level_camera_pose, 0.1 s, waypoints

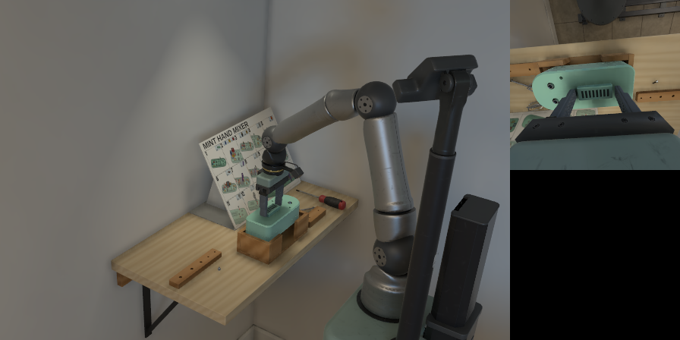R 86 944 1656, 0 100 0, -56 0 -83, 73. Base. Camera 1080, 2 44 90, 100 -4 0
R521736664500600500444500417073 B500500500

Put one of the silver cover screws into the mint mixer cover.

R521731664500600500443500418073
